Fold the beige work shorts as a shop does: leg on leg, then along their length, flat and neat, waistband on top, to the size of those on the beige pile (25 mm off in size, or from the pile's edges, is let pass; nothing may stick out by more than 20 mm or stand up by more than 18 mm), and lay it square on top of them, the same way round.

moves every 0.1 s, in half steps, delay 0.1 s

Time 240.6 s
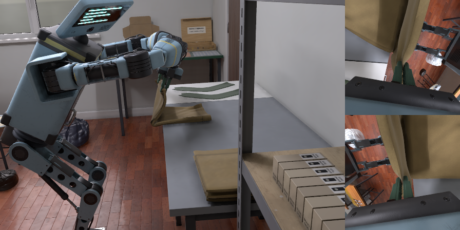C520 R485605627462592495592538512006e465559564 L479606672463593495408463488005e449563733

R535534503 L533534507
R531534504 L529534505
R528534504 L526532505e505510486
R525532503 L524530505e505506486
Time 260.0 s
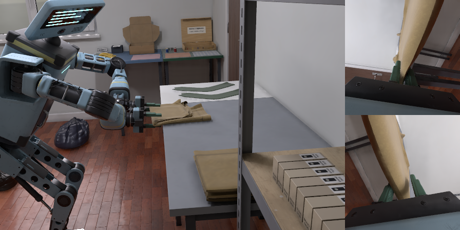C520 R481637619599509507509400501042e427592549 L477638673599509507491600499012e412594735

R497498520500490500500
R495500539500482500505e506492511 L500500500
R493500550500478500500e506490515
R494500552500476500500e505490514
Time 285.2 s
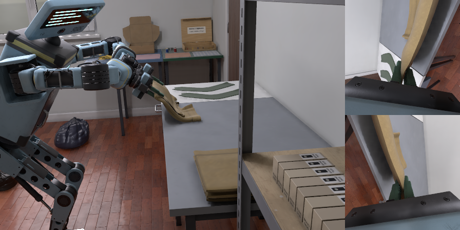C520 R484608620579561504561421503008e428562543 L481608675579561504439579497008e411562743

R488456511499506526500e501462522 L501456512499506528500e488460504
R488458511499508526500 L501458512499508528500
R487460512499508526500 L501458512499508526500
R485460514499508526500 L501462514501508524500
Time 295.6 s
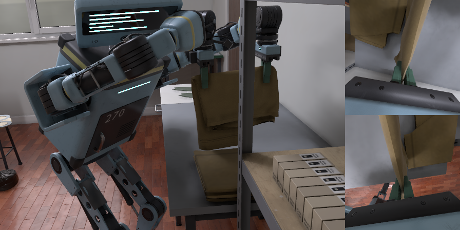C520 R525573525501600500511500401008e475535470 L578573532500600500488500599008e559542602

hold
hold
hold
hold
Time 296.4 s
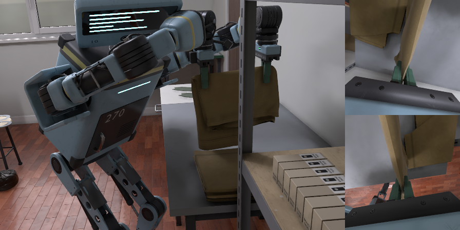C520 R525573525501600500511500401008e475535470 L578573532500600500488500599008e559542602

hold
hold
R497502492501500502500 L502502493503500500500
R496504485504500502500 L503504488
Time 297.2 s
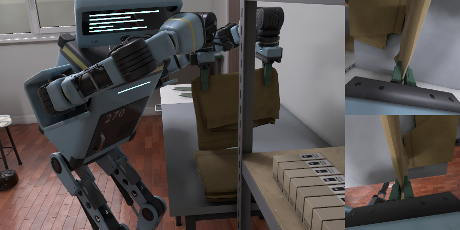C520 R524575522500600503512503401008e474537466 L578574529499600503488497599008e559542598

R497510477506498501500 L503510478506498501500
R499512476506500501500 L503512478506500501500
R499514476507500502500 L502514476507500500500
R499516473507498502500 L503516475507500500500e491492464
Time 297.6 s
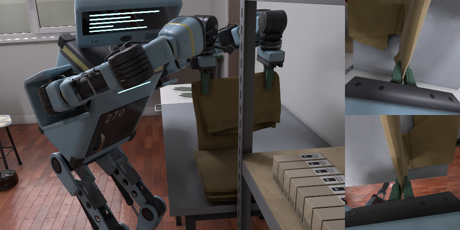C520 R524577518500600507512507401008e472540461 L578577524498600507488493599008e558542592

R499516473507498502500 L505518474507500500500e487484462
R499518473508500501500 L503518475507500500500
R499522473510500503500 L502520473510500500500
R500522470510498503500 L504522472510498500500
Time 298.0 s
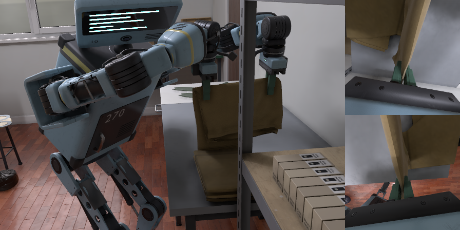C520 R525580512499599512512512402008e470544456 L578580519498599512488488598008e556541584

R500524470508498501500 L504526472508500501500
R500524470506500501500 L504524472507500500500
R501524469503500500500 L504524472
R501524469 L504524469
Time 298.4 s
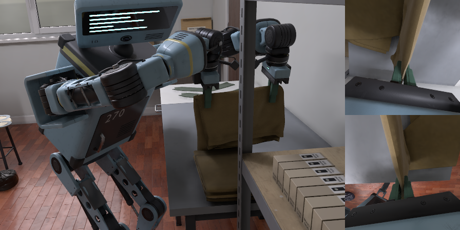C520 R525585506498598518512518402008e468550450 L579585513497598519488481597008e553544574

R502524466 L506524468
R501522464498498501500e488508484 L506524465499500498500
R502522463497498500500e489506486 L505522464497500500500
R502522463497500500500e488510484 L503522465497500500500
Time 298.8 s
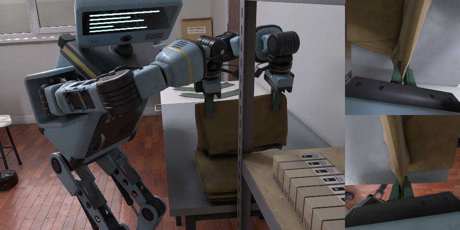C520 R525590499498598518512518403008e465553446 L579590506497598519487481597008e551547566

R502524463496500501500e490510487 L505524466496500498500
R502524463496500501500e486508485 L505524466496500498500
R502522466494500499500 L506524468496500498500
R502522466494500499500 L503522468494500499500
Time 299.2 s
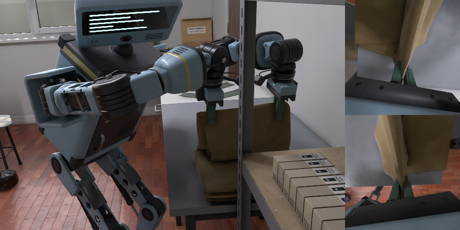C520 R526595492498599516512516402008e463554443 L580595499498599516487484598008e547550558

R501524469494498499500 L503524470494500499500
R501526469492498499500 L504524472492500499500
R503526470489500498500 L504524472490500497500
R501526472489500498500 L503522475490500497500
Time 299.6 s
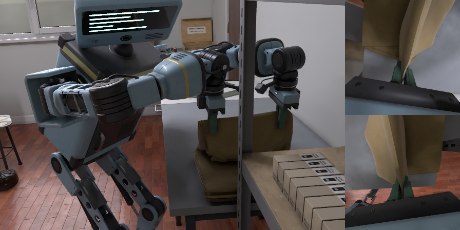C520 R527600485498599511513511401008e462556442 L581600492498599511487489598008e544554553

R501524474489498498500 L502522476489500498500
R502524473489498498500 L502522476486500498500
R501524474489500498500 L503522478489502498500
R501524474489500498500 L503522478489502498500
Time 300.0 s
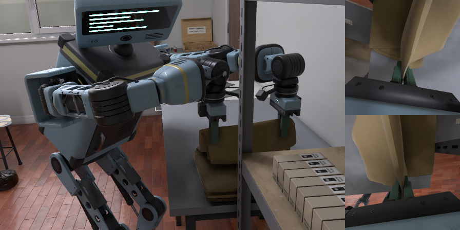C520 R527605480499600503513503401008e461558441 L581605487500600503486497599008e545557553

R502522476489500498500 L503522478489500498500
R501520479489500498500 L503520480489500498500
R501520482490500497500 L501520482492500499500
R500520480492500499500 L502518483492500499500
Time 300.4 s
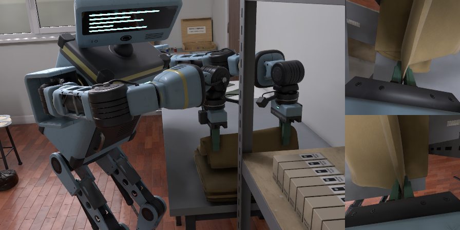C520 R527609476500600496513496401008e460559440 L582609483500600496487504599008e545560553

R500518483492500499500 L502516483492500499500
R501516484492500499500 L504516485492500499500
R500516487493500500500 L502516486492500499500
R500514487493500500500 L502514489493500498500
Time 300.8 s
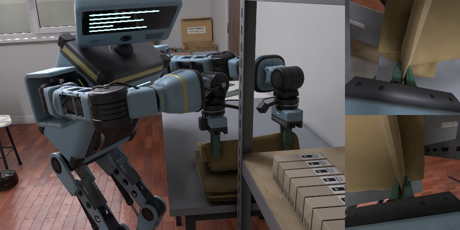C520 R528614472502599489513489401008e460560440 L582614479501599490487510599008e545562552

R500512490494500499500 L503510490494500499500
R501510492494500499500 L501510492494500499500
R500506493
hold
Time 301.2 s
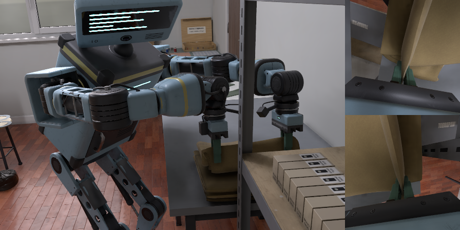C520 R528616469502599485512485402008e460561440 L582617477502599486487515598008e546564553

hold
hold
L502500499
hold
hold
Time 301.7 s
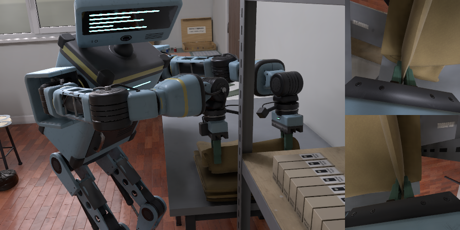C520 R528617469502599485512485402008e460561440 L582617476502599485487515598008e546564553

R500502497497498500500 L500500497497500500500
R500502493 L499502496
R498502491496498498500 L501504494494500499500
R499504488494498499500e496492498 L501504492494498499500
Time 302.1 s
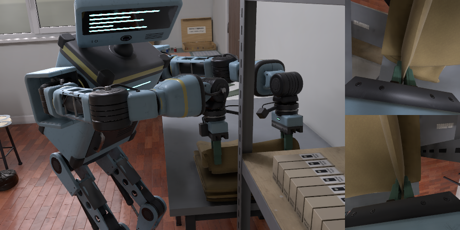C520 R528617468502599484513483402008e460561439 L582617476502599484487516598008e546564553

R500506487492498499500 L502504493492498499500
R502504486492498499500 L501504492492498499500
R500506487492498499500 L501506492492498499500
R499506486492498499500 L500506490492498499500
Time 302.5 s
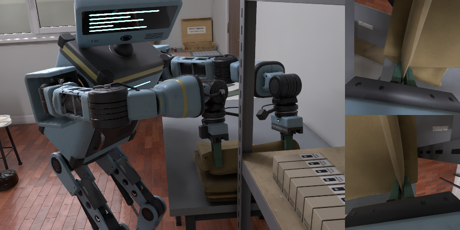C520 R528618466503598478515478404008e460560439 L582618474503598479485521597008e548565555

R502508486492498499500 L502506489492498499500
R502508486492498499500 L503506490492498499500
R500508487492498499500 L503508490492498499500
R499506488492500499500 L501508492492498499500
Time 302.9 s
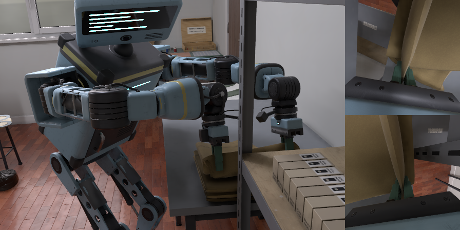C520 R528620463505596473516473405008e460560439 L582620472504596474484526595008e549566557

R500506490492500499500 L501508492492498499500
R501506492494498499500 L501506492493500498500
R501506492494498499500 L502506493493500498500
R500506493 L501504494
